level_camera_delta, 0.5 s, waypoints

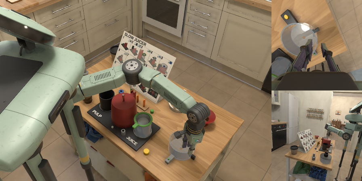R 241 992 641, -1 100 1, 23 1 -97, 28. Base. Camera 1100, 0 70 72, 100 1 0

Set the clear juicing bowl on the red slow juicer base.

R501554501500499498500 B500500500
